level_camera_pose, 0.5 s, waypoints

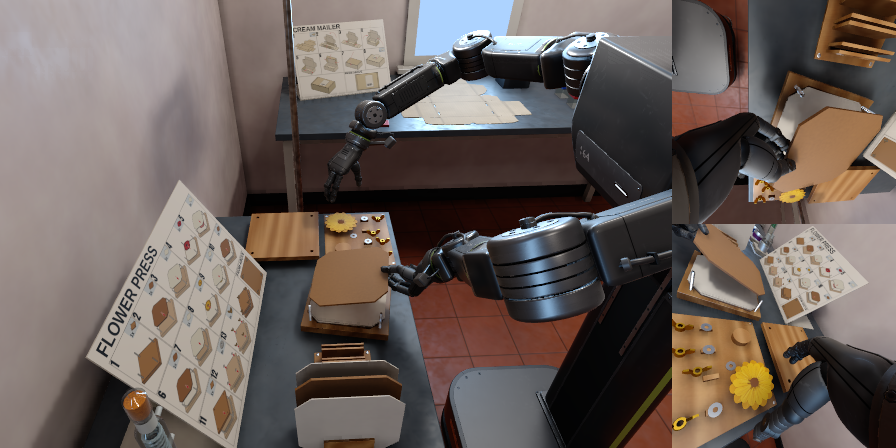R 21 629 957, 0 100 0, -74 0 -67, 81, tips 12 -11 103, 20 89 104, 5 90 105, -8 34 55, -18 33 50. L 100 631 654, -77 19 61, -22 -98 3, 0, tips 12 -33 104, 20 -45 104, 4 -44 105, -8 -36 47, -18 -35 43. Base. Camera 736, 0 61 79, 100 0 0
R505657489500600500426500433081t500500500i500500500m500500500r500500500l500500500 L525658413423519561478402503000t500500500i500500500m500500500r500500500l500500500 B500500500

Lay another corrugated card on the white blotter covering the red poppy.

R505657489500600500425500434081t500499500r500500499 L525661413424514563484401503000t503480492i497509496m500509495r500502502
